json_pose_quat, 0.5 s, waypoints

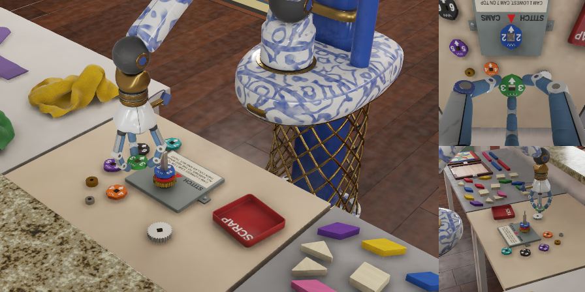R 604 10 126, 0 0 -100, 50 87 0, 42, tips 0 -29 146, 25 15 146, -25 15 146. Base. Camera 1387 925 980, -62 -54 -56, -66 75 2
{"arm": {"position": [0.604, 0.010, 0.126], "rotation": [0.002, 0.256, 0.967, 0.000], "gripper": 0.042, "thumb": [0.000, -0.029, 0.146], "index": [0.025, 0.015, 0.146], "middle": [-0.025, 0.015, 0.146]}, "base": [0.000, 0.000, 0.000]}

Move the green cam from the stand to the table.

{"arm": {"position": [0.670, 0.011, 0.042], "rotation": [0.006, 0.256, 0.967, 0.002], "gripper": 0.027, "thumb": [0.000, -0.021, 0.143], "index": [0.015, 0.009, 0.142], "middle": [-0.016, 0.009, 0.142]}}
